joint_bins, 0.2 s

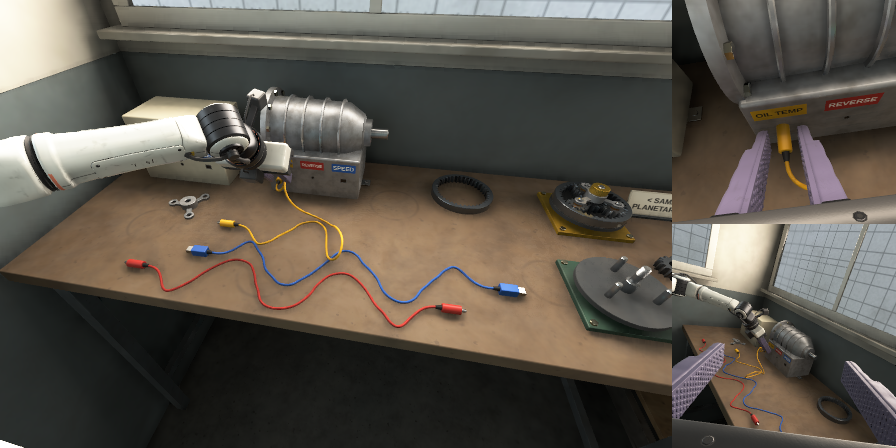R joints 0 50 62 117 -46 90 -34, 316 -335 1205, 50 86 -7, 86 -49 14, 128. L joints 84 53 -89 92 -129 59 57, 670 326 912, 68 8 -73, 12 -99 0, 30. Torso joints 320. Base. Head 18 42. Camera 150 25 1295, 71 22 -67, 30 -95 0

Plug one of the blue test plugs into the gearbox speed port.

128 128 128 128 128 128 128 255 129 130 129 135 127 133 131 60 128 128 128 128 128 128
